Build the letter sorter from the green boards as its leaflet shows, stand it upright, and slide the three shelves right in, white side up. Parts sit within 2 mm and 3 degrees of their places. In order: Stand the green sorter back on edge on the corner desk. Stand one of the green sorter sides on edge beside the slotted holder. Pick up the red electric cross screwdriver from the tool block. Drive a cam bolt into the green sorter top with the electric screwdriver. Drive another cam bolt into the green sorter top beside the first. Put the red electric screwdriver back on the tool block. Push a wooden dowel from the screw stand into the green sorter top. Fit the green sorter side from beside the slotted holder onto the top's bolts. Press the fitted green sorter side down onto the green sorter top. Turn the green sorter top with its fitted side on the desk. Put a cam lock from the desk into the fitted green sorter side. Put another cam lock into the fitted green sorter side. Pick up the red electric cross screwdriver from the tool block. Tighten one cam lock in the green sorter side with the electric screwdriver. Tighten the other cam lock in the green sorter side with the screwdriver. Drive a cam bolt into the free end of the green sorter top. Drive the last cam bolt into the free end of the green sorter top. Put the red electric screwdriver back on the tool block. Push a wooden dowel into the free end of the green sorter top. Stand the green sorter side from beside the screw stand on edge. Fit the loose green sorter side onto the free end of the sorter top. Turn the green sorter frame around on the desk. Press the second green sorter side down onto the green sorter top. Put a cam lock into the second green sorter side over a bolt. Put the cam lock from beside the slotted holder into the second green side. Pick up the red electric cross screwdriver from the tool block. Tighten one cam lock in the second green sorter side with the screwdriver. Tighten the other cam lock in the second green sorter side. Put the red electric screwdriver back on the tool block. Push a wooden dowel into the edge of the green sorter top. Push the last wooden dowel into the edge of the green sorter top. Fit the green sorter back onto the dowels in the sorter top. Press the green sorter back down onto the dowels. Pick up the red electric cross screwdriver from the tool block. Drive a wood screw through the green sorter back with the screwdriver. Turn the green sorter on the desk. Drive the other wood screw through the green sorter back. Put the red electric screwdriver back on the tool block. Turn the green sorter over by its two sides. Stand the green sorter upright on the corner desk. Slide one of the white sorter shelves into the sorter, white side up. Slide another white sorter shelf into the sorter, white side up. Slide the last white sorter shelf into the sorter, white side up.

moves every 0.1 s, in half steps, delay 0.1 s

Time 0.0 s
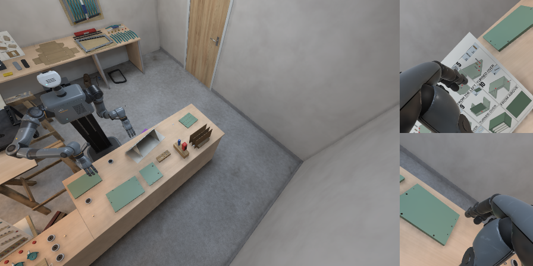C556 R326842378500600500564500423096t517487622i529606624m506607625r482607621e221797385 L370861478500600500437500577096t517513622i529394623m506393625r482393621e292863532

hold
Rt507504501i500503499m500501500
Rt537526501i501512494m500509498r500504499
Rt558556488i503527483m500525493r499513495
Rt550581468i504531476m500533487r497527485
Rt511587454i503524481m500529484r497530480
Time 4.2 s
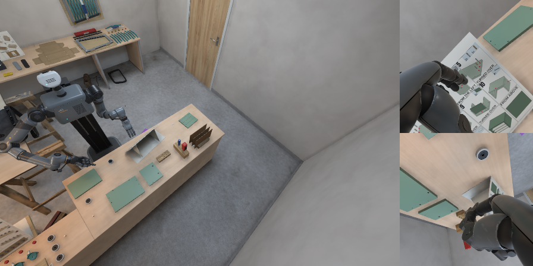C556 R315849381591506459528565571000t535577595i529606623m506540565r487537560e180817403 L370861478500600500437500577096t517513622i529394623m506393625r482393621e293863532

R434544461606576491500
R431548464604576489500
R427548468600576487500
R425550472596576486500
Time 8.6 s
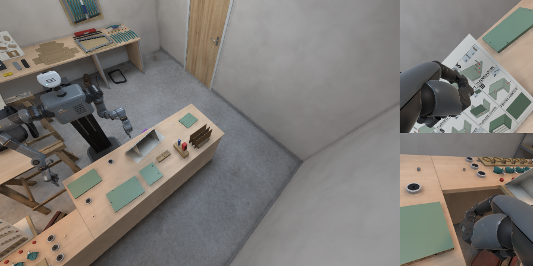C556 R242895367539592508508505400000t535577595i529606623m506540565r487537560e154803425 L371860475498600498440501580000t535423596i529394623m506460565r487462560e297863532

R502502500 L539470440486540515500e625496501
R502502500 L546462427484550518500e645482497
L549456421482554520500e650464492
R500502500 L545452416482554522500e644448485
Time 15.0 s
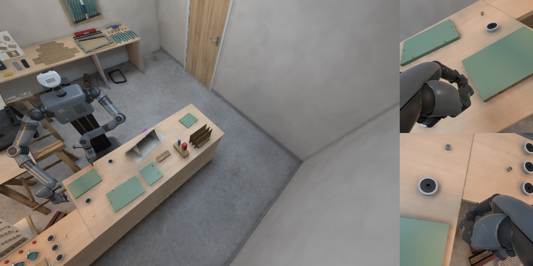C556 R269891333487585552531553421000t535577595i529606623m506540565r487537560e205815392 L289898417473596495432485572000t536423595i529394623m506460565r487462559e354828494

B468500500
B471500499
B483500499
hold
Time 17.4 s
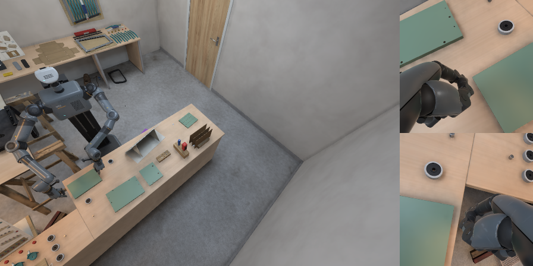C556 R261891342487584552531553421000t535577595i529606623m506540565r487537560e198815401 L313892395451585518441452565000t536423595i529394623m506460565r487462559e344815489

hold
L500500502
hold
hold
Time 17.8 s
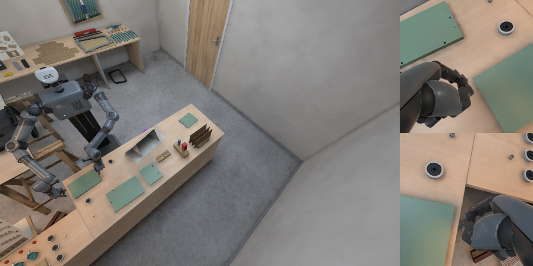C556 R261890343487584552531553421000t535577595i529606623m506540565r487537560e198815401 L313892395451586518441453565000t536423595i529394623m506460565r487462559e344815488

R502518500 L500520500
R502538500 L500540500500498500500
R504556500 L496558498
R504564500 L496566498
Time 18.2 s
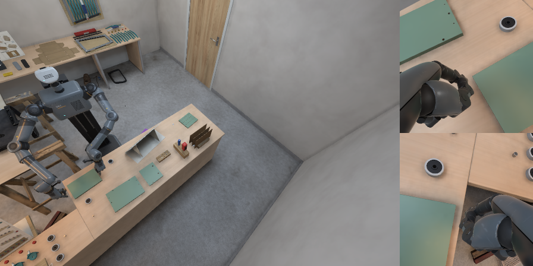C556 R261896342487584552531553421000t535577595i529606623m506540565r487537560e200817401 L313898395451586518440453565000t536423595i529394623m506460565r487462559e342817488

R506562503 L496566498
R506554505498500500500 L496556498
R504542504 L494542497
R502532502 L496532498
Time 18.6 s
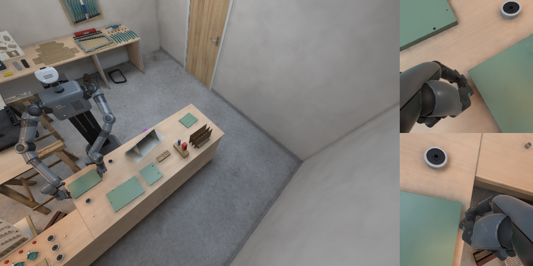C556 R263909343487584552531553421000t535577595i529606623m506540565r487537560e206823403 L312911394451585518440452565000t536423595i529394623m506460565r487462559e335824486

R502524502 L498526500500498500500
R500518502 L500520500
R500510500 L500510500
hold
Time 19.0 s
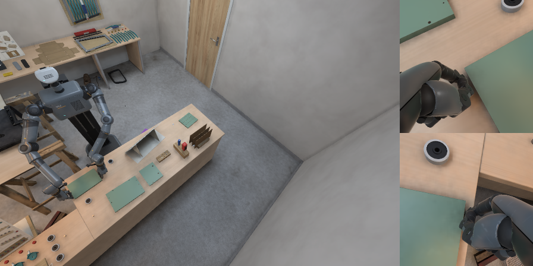C556 R263914343488585552531553421000t535577595i529606624m506540565r487537560e210826404 L312916394451585517440452564000t536423595i529394623m506460565r487462559e330826485

hold
Ri501505497
Ri501505496 L500502500
L500504500
Ri501505496 L500506500i500496497
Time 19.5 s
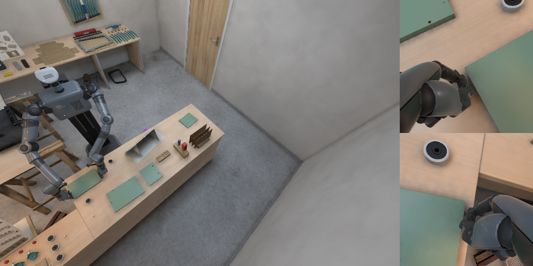C556 R263914343488585551531552421000t535577595i529607623m506540565r487537560e210826404 L312916394451585517440453564000t536423595i529394623m506460565r487462559e330827485

Ri501505496 Li501495497
R500502500 L500506500i501494496
Ri501504497 Li501494495
Ri501506497
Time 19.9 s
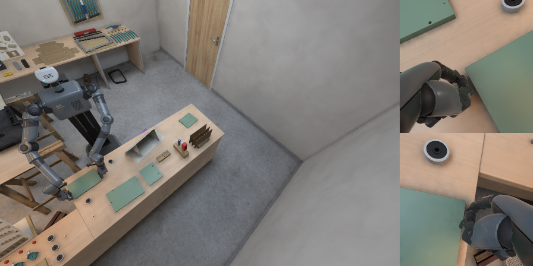C556 R263914343488585551531552421000t535577595i530611619m506540565r487537560e210826404 L312916393451586517440453564000t536423595i529395624m506460565r487462559e330827485

Ri500501500 Li501493494
R500504498i500498502 Li501493494
R500508498i500497503 Li501491495
Li501493497
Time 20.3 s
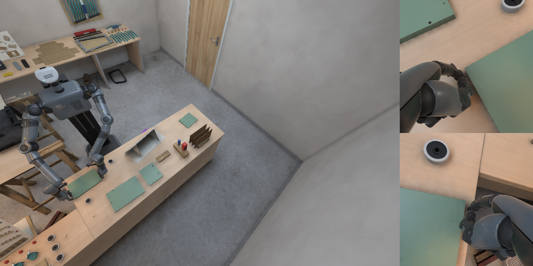C556 R263914343488585551531552421000t535577595i530612618m506540565r487537560e210826404 L312917394451586517440453564000t536423595i530390618m506460565r487462559e329827485

Ri500498502 Li500496499
Li500498500
hold
R500508504 Li500499501
R501504506 L496502498
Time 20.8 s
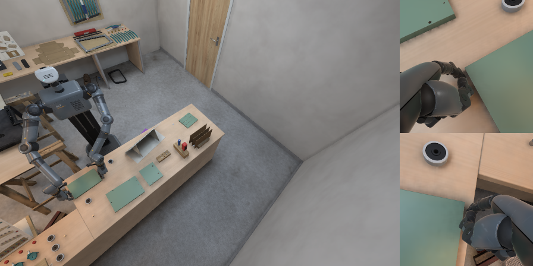C556 R263914342488586550531551420000t535577595i530610621m506540565r487537560e210826404 L312917394451586517440453564000t536423595i530388617m506460565r487462559e330827485

R503500510 L494502495i500499501
R505500511504498500500 L491502491
R507500507 L489502491i500499501
R509500507i500499500 L489504493i500500501
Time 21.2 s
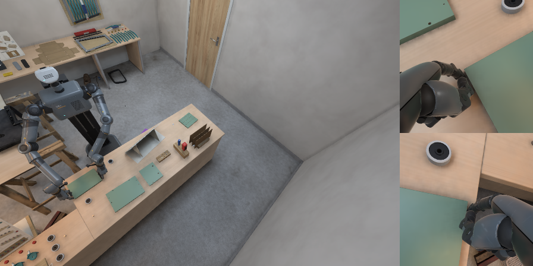C556 R264914344488585551532552421000t535577595i530610621m506540565r487537560e209826404 L311916392451586517439453564000t536423595i530388619m506460565r487462559e328827483

R511502509 L489504493
Ri500498501 L487504495i500499500
hold
Ri500496502
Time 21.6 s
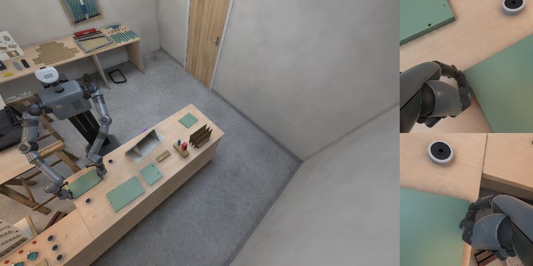C556 R264914345488585551530552420000t535577595i530612620m506540565r487537560e209826405 L311916391452586516438454563000t536423595i530390621m506460565r487462559e326826483

hold
R510502505
R511502507 L484504496
R511500507 L485502494
R511494507 L482496496e499492494
R511486507 L482488496
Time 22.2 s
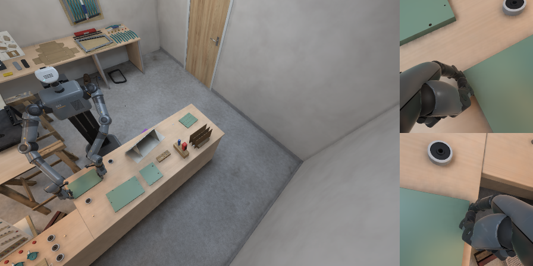C556 R264913345488585551529552420000t535577595i530612620m506540565r487537560e209826405 L311916391452587516437454562000t536423595i529391621m506460565r487462559e326826482

R509478507i499495502 L484478496
R509472511 L484470500
R507468513i499494502 L482464502
R506466515i499493502e474480495 L482462502i500501500
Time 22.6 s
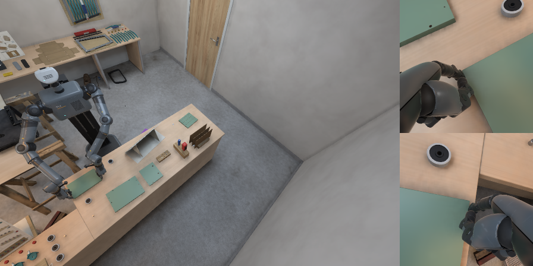C556 R264909345487585551529553420000t535577595i530613620m506540565r487537560e204824404 L310912392452586517437453562000t536423595i530387620m506460565r487462559e331824483

R504464515 L480460502
R502462516i499493502 L477460504i500502501
R498460520i499493502 L475458507i500503501
R497458524 L473456511i500504501
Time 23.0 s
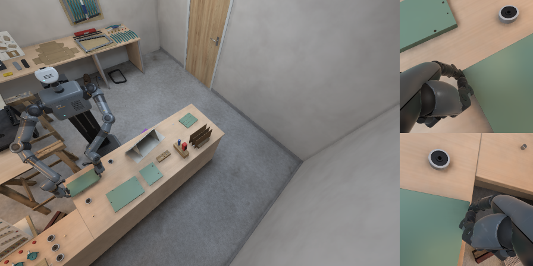C556 R262902347487585551529553420000t535577595i530611620m506540565r487537560e197819403 L308905393452586517437453562000t536423595i530387619m506460565r487462559e337821486

R495458526501496494500 L470456515496508502500e527482511
R491462529499494494500 L466458516494508501500i500504501e527482511
R485466531495494489500 L462464520490506497500
R480470536492494485500i499493502 L459468524487506493500i500504502
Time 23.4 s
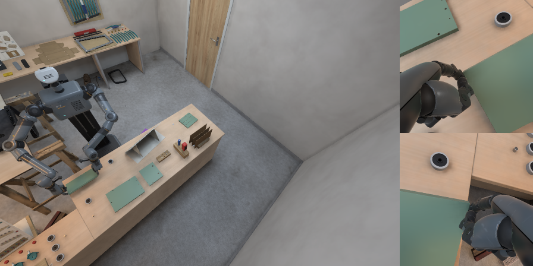C556 R258894351489586549530550419000t535577595i530610620m506540565r487537560e186815404 L304897397454587515436455563000t536423595i530389620m506460565r487462559e343818489

R478472540488494483500 L457470528483508490500i500504502
R477474542488496481500 L455474529483508490500
R477478544490496483500i499493503 L452480531485506490500i500502501
R477482542490494483500 L455482529485506490500
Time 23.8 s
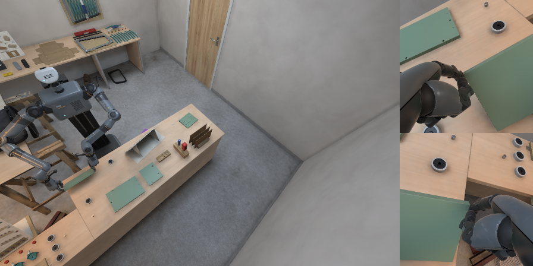C556 R251888358498592540534538414000t535577595i529609620m506540565r487537560e170807410 L298892404463593507432468567000t536423595i529392621m506460565r487462559e347818493

R477488542490494483500i499494503 L457486530485508490500e505502509
R477492542490494485500 L455488529485508492500i500501500e503502506
R479494542490494485500i499495502 L457492530485508492500i500501500
R482496540490494485500i500496501 L459498528487508493500i500501500
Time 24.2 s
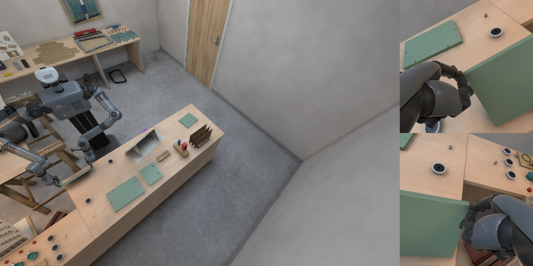C556 R245887363505595532537528411000t535577595i529609621m506540565r487537560e162799415 L292890410471596498430480569000t536423595i529391621m506460565r487462559e348819495

R484500538492492485500 L461502526489508493500i500501501
R484502536493492487500 L461502524491508493500
R486504533493494489500i499494502 L464504520490508495500
R491504531493494489500e486478515 L468506519492506495500i500503501e490508495
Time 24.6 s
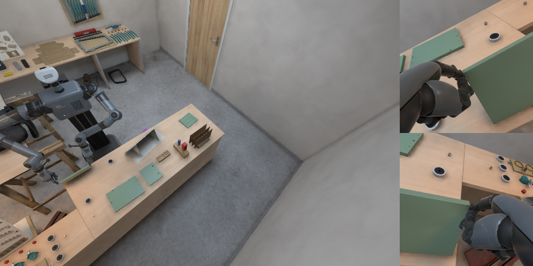C556 R239887370513596524539517409000t535577595i530611620m506540565r487537560e155791421 L285890416479597490429493570000t536423595i530387620m506460565r487462559e346823496

R493504527495492489500 L470506517494508495500e491504493
R497504524497492492500i499493502 L474506513494508497500e492504495
R502502520 L479504506i499507503e496504498
Li499508503
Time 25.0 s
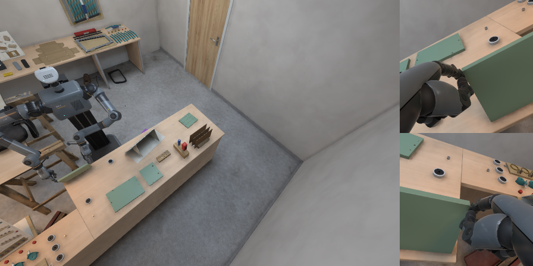C556 R235889373518596520539512409000t535577595i530610621m506540565r487537560e152789424 L282891419484597484429500570000t536423595i530385619m506460565r487462559e344824495

R513496509500492496500 L488502499i499509503
Li499511504
hold
R511496511498492496500 Li499510503
